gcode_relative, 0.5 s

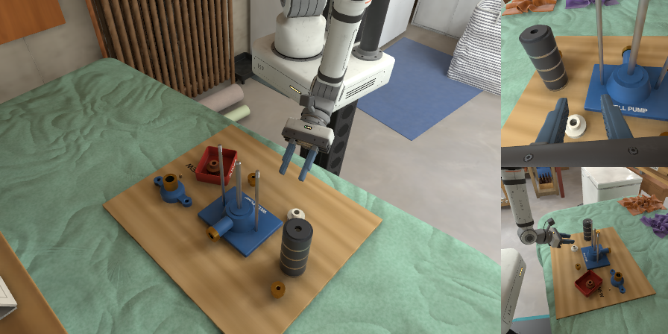R 373 327 924, 78 36 -52, 39 -92 -6, 38. Camera 814 734 1538, -43 -56 -71, -79 61 0

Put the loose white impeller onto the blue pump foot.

G91 G1 X-10.1 Y4.1 Z-15.8 A-1.6 B0.8 C2.2 S37.8
